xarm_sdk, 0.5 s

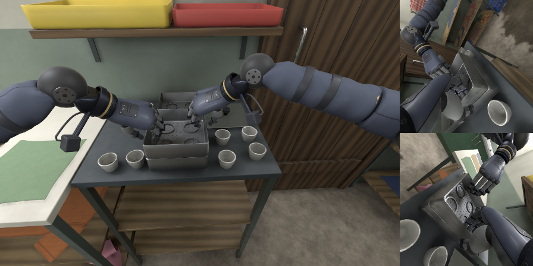R 576 -15 91, 42 3 -91, -7 100 0, 22, tips 15 28 124, 21 65 125, 4 65 125, -13 66 121, -28 68 109. L 511 147 91, 42 3 -91, -7 100 0, 23, tips 15 -28 124, 20 -66 125, 4 -66 126, -12 -67 122, -27 -68 109. Base. Head 0 40. Camera 135 0 417, 77 0 -64, 0 -100 0
right.set_servo_cartesian([575.7, -14.9, 90.7, 179.8, 25.0, -176.1])
right.set_gripper_position(199)
right.move_thumb(15.0, 28.0, 124.2)
right.move_index(21.1, 65.4, 125.3)
right.move_middle(3.7, 65.4, 125.4)
right.move_ring(-12.8, 66.2, 121.5)
right.move_little(-27.8, 67.9, 109.4)
left.set_servo_cartesian([510.8, 146.9, 91.2, 179.9, 24.8, -176.3])
left.set_gripper_position(204)
left.move_thumb(14.8, -27.9, 124.3)
left.move_index(20.5, -65.9, 125.4)
left.move_middle(4.3, -65.9, 125.6)
left.move_ring(-12.5, -66.5, 121.9)
left.move_little(-27.5, -68.1, 109.5)
base.move(0.0, 0.0, 0.0)
head.move(0.0, 39.9)

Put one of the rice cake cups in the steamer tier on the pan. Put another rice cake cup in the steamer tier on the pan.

right.set_servo_cartesian([567.7, -23.7, 138.6, 178.6, 23.0, -180.5])
right.set_gripper_position(295)
right.move_thumb(14.9, 23.1, 124.3)
right.move_index(21.2, 70.6, 125.3)
right.move_middle(3.7, 70.6, 125.5)
right.move_ring(-12.8, 71.1, 121.5)
right.move_little(-27.9, 73.5, 109.4)
left.set_servo_cartesian([506.9, 156.6, 138.6, 181.3, 23.3, -171.3])
left.set_gripper_position(297)
left.move_thumb(14.8, -23.1, 124.3)
left.move_index(20.9, -70.8, 125.4)
left.move_middle(4.3, -70.7, 125.6)
left.move_ring(-12.5, -71.4, 121.9)
left.move_little(-27.5, -73.0, 109.5)
base.move(0.2, 0.0, 0.0)
head.move(0.1, 39.9)
